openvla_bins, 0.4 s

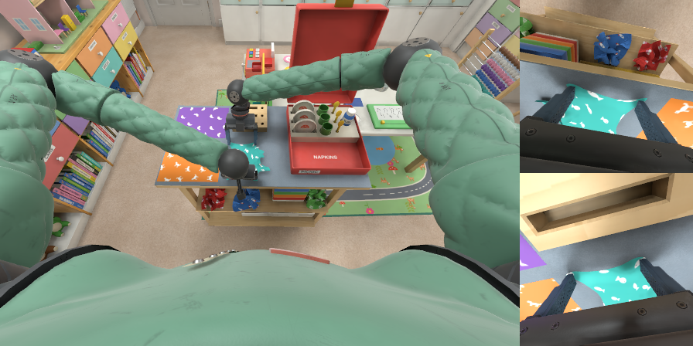R -76 -134 853, 0 75 67, 100 1 -1, 101. L -70 13 770, 2 18 98, -100 -5 3, 96. Base. Head 0 60. Camera 1453, 0 -49 -87

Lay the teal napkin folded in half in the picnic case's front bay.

128 125 129 129 128 128 243 128 130 127 129 127 125 233 128 128 128 128 128
